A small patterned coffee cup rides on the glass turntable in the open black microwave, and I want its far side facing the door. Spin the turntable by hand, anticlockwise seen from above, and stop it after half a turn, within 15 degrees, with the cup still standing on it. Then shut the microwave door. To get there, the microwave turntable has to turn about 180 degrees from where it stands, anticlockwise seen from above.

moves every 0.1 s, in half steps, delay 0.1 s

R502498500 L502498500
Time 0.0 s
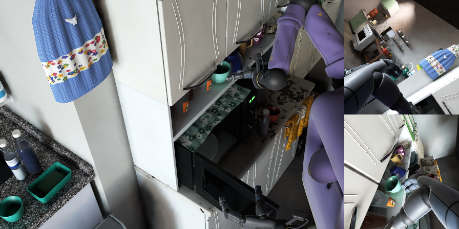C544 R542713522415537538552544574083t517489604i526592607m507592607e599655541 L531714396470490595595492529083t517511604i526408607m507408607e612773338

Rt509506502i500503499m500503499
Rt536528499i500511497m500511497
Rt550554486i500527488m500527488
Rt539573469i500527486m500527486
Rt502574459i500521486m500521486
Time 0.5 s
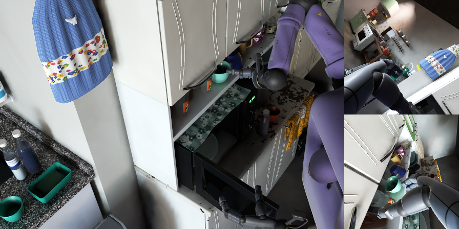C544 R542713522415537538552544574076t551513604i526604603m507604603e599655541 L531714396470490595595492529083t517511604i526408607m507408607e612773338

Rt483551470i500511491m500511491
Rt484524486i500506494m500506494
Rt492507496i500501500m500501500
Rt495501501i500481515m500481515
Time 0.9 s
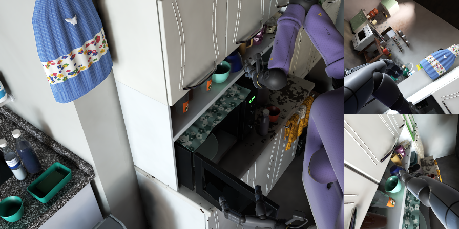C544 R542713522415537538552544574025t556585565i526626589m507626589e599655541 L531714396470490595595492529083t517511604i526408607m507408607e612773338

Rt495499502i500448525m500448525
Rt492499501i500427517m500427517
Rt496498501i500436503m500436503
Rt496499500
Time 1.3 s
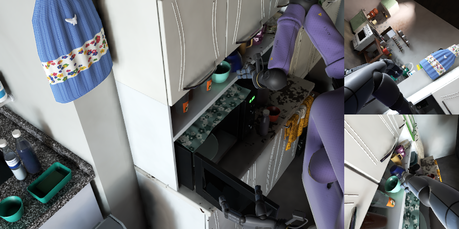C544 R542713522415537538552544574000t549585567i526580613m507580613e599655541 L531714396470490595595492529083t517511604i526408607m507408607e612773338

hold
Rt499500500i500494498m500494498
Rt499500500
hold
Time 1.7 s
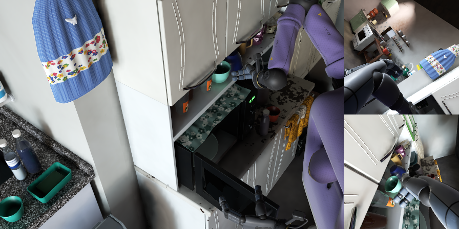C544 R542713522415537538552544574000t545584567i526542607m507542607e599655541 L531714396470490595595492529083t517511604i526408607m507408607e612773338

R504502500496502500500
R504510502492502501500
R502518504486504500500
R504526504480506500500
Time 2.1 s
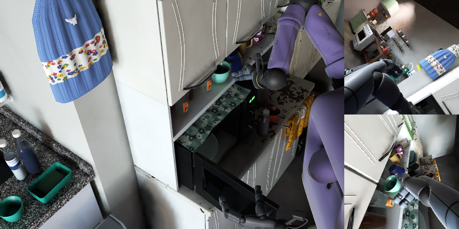C544 R542714522415538537552546572000t544584567i526541607m507541607e599656542 L531714396470490595595492529083t517511604i526408607m507408607e612773338

R504532504474508501500e510520519
R507540505470510502500e513524521
R508546503464514500500e515532524
R508554499458516501500e520540530
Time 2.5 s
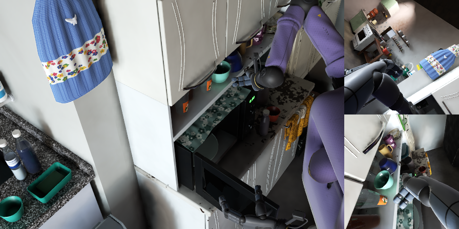C544 R543722523417544535556559559000t544584567i526541607m507541607e601661546 L531714396470490595595492529083t517511604i526408607m507408607e612772338

R507560495454518503500e522546532
R509562491450520504500e524552531
R510564485444524503500e530558535
R510564479440526503500e532562530
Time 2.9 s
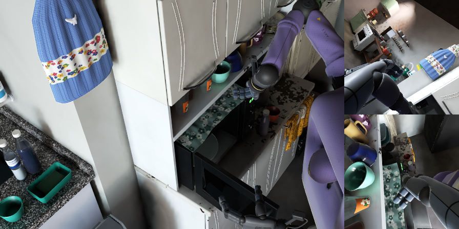C544 R544736523421554529560575527000t544584567i526541607m507541607e606671553 L531714396470490595595492529083t517511604i526408607m507408607e612773338

R507562473438530505500e536568530
R504558467436532505500e535574524
R504556463432534506500e541576519
R501552460430538506500
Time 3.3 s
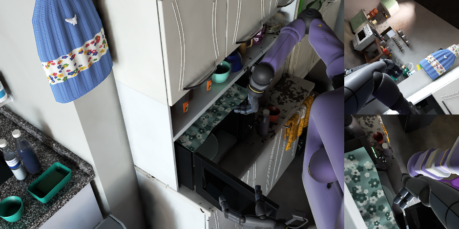C544 R545750517424562518558578476000t544584567i526541607m507541607e614686559 L531714396470490595595492529083t517511604i526408607m507408607e612773338

R497546456428542506500
R495538456428544504500e547588503
R491530459426544505500e548592496
R487526461426546507500
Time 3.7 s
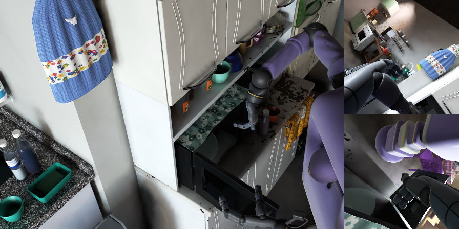C544 R544762507425566508538552424000t544584567i526541607m507541607e624704562 L531714396470490595595492529083t517511604i526408607m507408607e612772338

R488522467428548504500e546586480
R484518470428548502500e544582477
R483516478432548502500e541580469
R484514484432550502500e542580463
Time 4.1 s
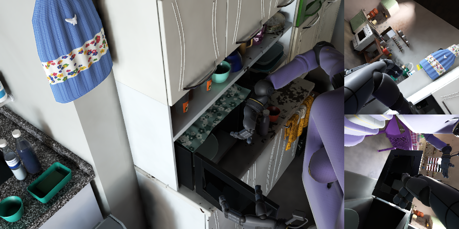C544 R541767500424565498504502400000t544584567i526541607m507541607e634723558 L531714396470490595595492529083t517511604i526408607m507408607e612773338

R485514490434550502500e539576457
R487516495437548499500e537572453
R490516497439546499500e534566450
R492520501442546501500e532560448
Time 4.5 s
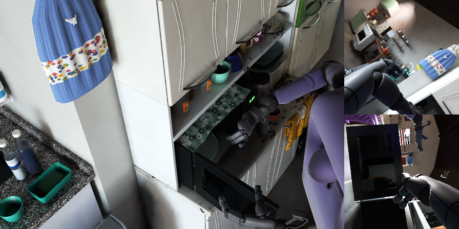C544 R537771497423563495468454417000t544584567i526541607m507541607e643740549 L531714396470490595595492529083t517511604i526408607m507408607e612773338

R496522504446544500500e528554446
R501524506449540498500e526550447
R503526506455538497500e522544449
R505528505459536497500e518538450
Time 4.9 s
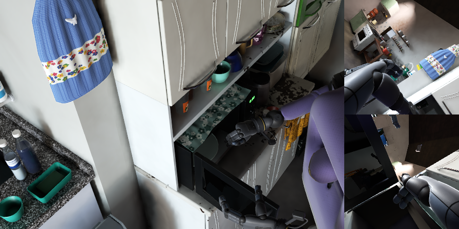C544 R536777498421562494446427458000t544584567i526541607m507541607e650752537 L531714396470490595595492529083t517511604i526408607m507408607e612773338

R506526503464532498500e516532452
R508524501468528498500e513526456
R510522501471526497500e512522462
R508518501478522499500e508518467
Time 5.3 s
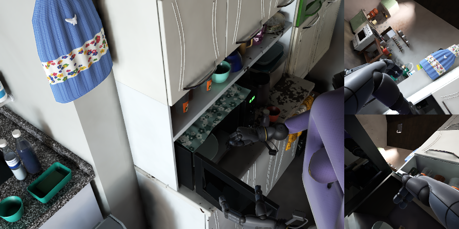C544 R536783499422562496438422495000t544584567i526541607m507541607e654759527 L531714396470490595595492529083t517511604i526408607m507408607e612772338

R508516499482518498500e507516473
R508512497486514498500e506512479
R506508497490508499500e502508486
R504502500494504501500
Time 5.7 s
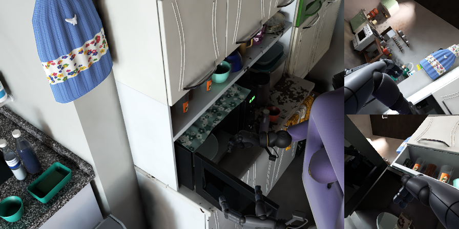C544 R538787499422563498438423515000t544584567i526541607m507541607e656763521 L531714396470490595595492529083t517511604i526408607m507408607e612773338

R502500500498502500500
hold
R502498500
hold
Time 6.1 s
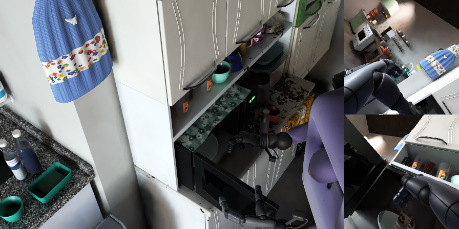C544 R538788498422563498438424519000t544584567i526541607m507541607e656763519 L531714396470490595595492529083t517511604i526408607m507408607e612773338

hold
R492500501500502498500
R480506504502504496500
R459514509503508494500
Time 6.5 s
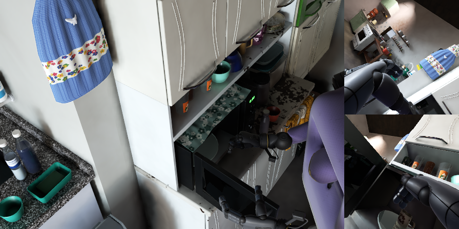C544 R537788499423563498438424519000t544584567i526541607m507541607e655764519 L531714396470490595595492529083t517511604i526408607m507408607e612773338

R439522515503512490500
R424528519502516486500
R412532522504518485500
R406534523504520485500
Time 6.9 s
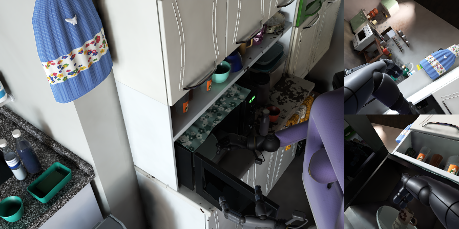C544 R527792501427568505435428522000t544584567i526541607m507541607e642768519 L531714396470490595595492529083t517511604i526408607m507408607e612773338

R406532523504518483500
R406532521504518483500
R408532523502518484500
R420532523502516486500
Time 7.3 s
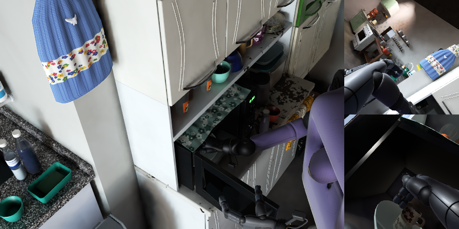C544 R504802507438576518430436531000t544584567i526541607m507541607e619770514 L531714396470490595595492529083t517511604i526408607m507408607e612773338

R438530523503514488500
R460522517503510492500
R479514511502506496500
R493506505500504498500
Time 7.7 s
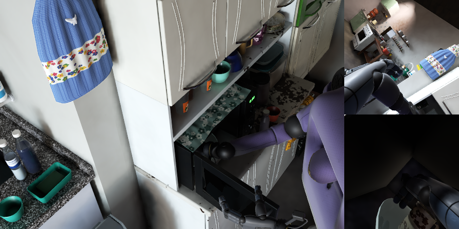C544 R489809512448581526427442537000t544584567i526541607m507541607e602768507 L531714396470490595595492529083t517511604i526408607m507408607e612773338

hold
hold
hold
hold
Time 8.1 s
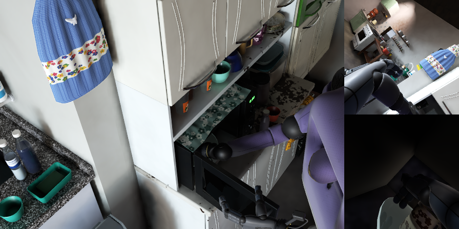C544 R488810513449582526427443538000t544584567i526541607m507541607e600768506 L531714396470490595595492529083t517511604i526408607m507408607e612773338

hold
R504494502
hold
hold
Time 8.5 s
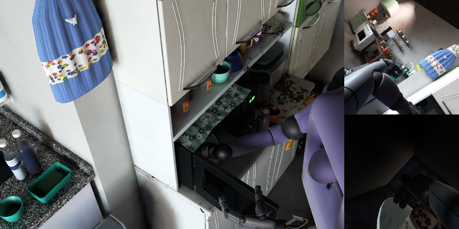C544 R488810513449582526427443538000t544584567i526541607m507541607e600768506 L531714396470490595595492529083t517511604i526408607m507408607e612773338

R502496500
hold
R502498500
R502504498
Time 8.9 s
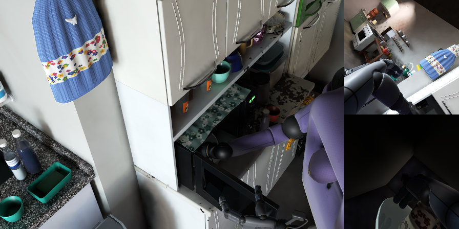C544 R488809513449582526428443538000t544584567i526541607m507541607e600768506 L531714396470490595595492529083t517511604i526408607m507408607e612773338

R502508496
R500514496
R500518496
R502516496
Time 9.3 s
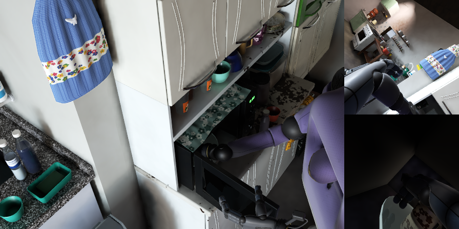C544 R488812513449582526428443538000t544584567i526541607m507541607e599768505 L531714396470490595595492529083t517511604i526408607m507408607e612773338

R504512496
R509504495
R519502490500500498500
R537502488500504498500
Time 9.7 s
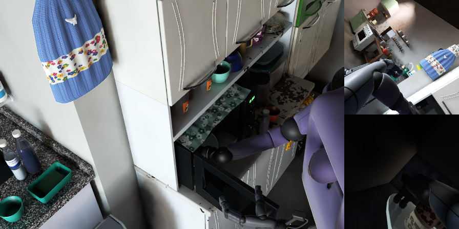C544 R489814512449582526428442538000t544584567i526541607m507541607e599768504 L531714396470490595595492529083t517511604i526408607m507408607e612773338

R555500486500506496500i500499499m500499499
R570500492498506496500
R575500503498508496500
R576500515500508496500
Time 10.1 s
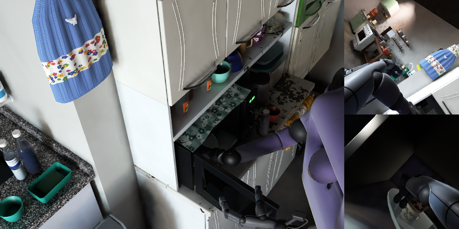C544 R499814509451583527428444541000t544584567i526541607m507541607e609771505 L531714396470490595595492529083t517511604i526408607m507408607e612773338

R575500525500508496500
R567500538498508496500
R560500549498508496500
R549500559498508496500
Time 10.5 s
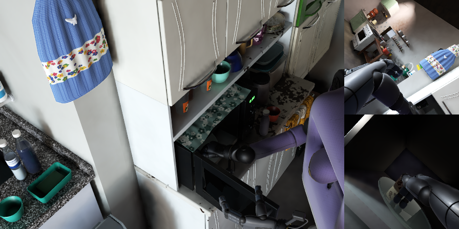C544 R514814514455584529429446546000t544584567i526541607m507541607e622772509 L531714396470490595595492529083t517511604i526408607m507408607e612773338

R540500568498508496500e531490527
R527500573498508496500i500499500m500499500
R515500575500508496500
R501500576500510496500
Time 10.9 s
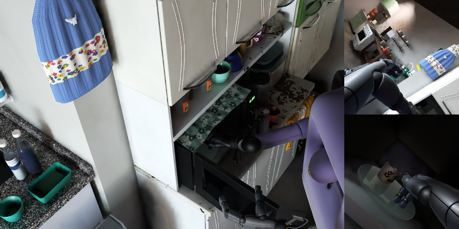C544 R522815528458586530431449551000t544584567i526541607m507541607e629770516 L531714396470490595595492529083t517511604i526408607m507408607e612773338

R487500574498508498500
R474500572498508498500
R463500565498508496500
R458500553498508496500
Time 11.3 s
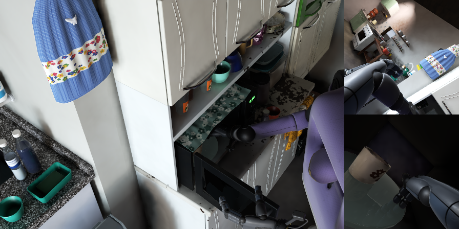C544 R519814544462587531433450555000t544584567i526540607m507540607e625767522 L531714396470490595595492529083t517511604i526408607m507408607e612773338

R458500539498508498500
R469500524
R479500513500502498500
R493500505
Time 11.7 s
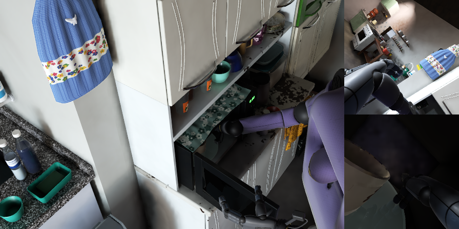C544 R510814553464588532435452559000t544584567i526540607m507540607e614765522 L531714396470490595595492529083t517511604i526408607m507408607e612773338

hold
hold
R502490500
R504482500
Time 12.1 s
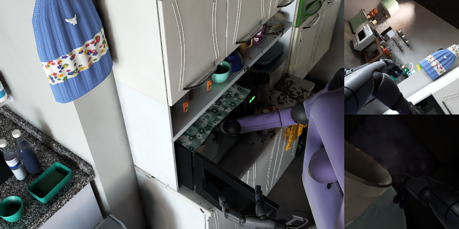C544 R509814554465588532435453560000t544584567i526540607m507540607e612765522 L531714396470490595595492529083t517511604i526408607m507408607e612773338

R507478493498498502500i500501500m500501500
R516480484498496502500
R529476468498492504500
R541468451501488506500
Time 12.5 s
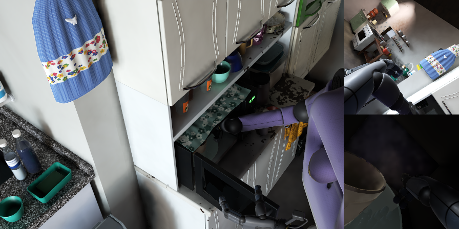C544 R511811553464588531435453559000t544584567i526541607m507541607e615764524 L531714396470490595595492529083t517511604i526408607m507408607e612773338

R549462436501486506500
R552458425499486506500
R551458418498486504500e560502497
R546458414500486504500
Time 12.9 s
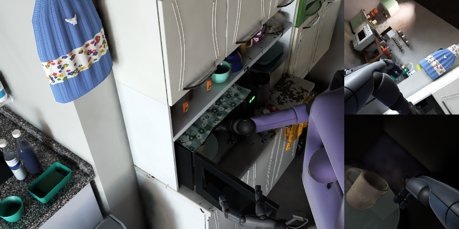C544 R520804539458587527431450553000t544584567i526541607m507541607e629764527 L531714396470490595595492529083t517511604i526408607m507408607e612773338

R540458411500486504500
R534456411500486504500
R530454410500484504500
R522450411500484504500
